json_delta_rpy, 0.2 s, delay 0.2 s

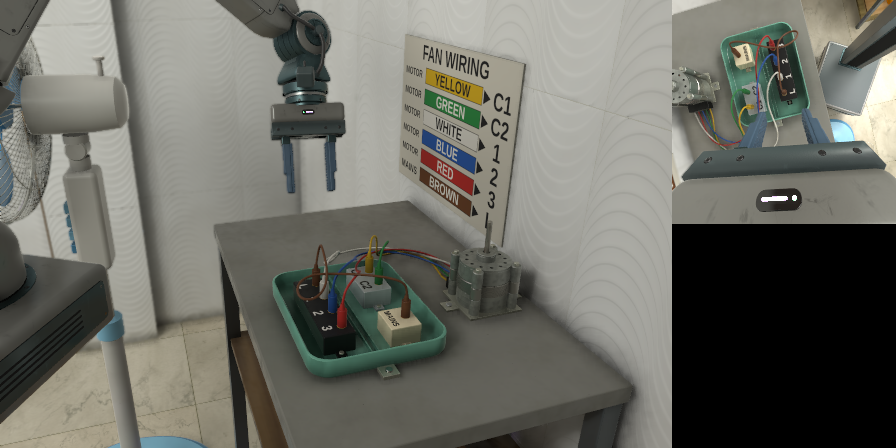R 376 -357 180, -38 -16 -91, -38 92 0, 50. Base. Camera -452 -598 491, 89 22 -40, 24 -97 0

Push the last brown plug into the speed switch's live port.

{}
